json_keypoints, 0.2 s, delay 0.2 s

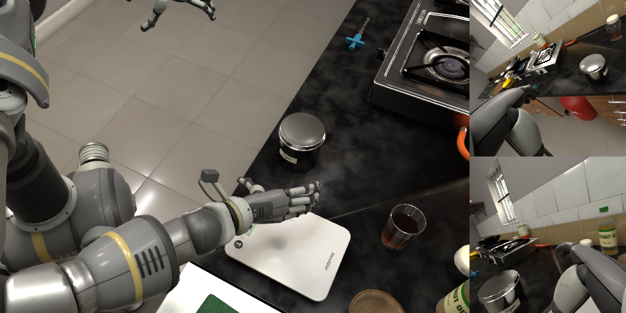R 609 -361 987, 48 73 -49, 87 -46 17, 81, tips 13 -31 89, 18 110 90, 3 111 91, -11 111 88, -26 104 72. L 502 -23 1114, 0 0 -100, -100 0 0, 81, tips 13 31 89, 18 -110 90, 3 -111 91, -11 -111 88, -26 -105 71. Camera 421 -730 1623, 16 57 -81, 96 -28 -1
{"right": {"points": [551.6, -448.5, 1046.5, 565.3, -338.2, 978.7, 653.0, -384.6, 995.7], "thumb": [12.9, -30.9, 89.1], "index": [17.5, 110.2, 89.7], "middle": [3.2, 110.9, 90.7], "ring": [-10.7, 111.0, 87.9], "little": [-25.5, 103.6, 71.8]}, "left": {"points": [502.1, -23.1, 1234.3, 451.8, -23.2, 1114.3, 552.4, -23.0, 1114.2], "thumb": [13.1, 31.2, 88.5], "index": [17.6, -109.9, 89.6], "middle": [3.2, -110.8, 91.1], "ring": [-10.7, -110.7, 88.0], "little": [-25.6, -104.5, 70.7]}}

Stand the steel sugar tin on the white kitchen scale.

{"right": {"points": [587.2, -404.2, 975.9, 612.9, -282.9, 936.4, 695.6, -339.8, 943.7], "thumb": [12.5, -31.4, 88.9], "index": [17.5, 109.7, 89.4], "middle": [3.2, 110.5, 91.5], "ring": [-10.6, 111.0, 87.8], "little": [-26.1, 105.3, 69.2]}, "left": {"points": [502.0, -22.9, 1234.4, 451.6, -23.0, 1114.4, 552.2, -22.9, 1114.4], "thumb": [13.0, 31.4, 88.3], "index": [17.6, -110.0, 89.5], "middle": [3.3, -111.0, 91.0], "ring": [-10.6, -111.1, 88.0], "little": [-25.7, -105.0, 69.8]}}
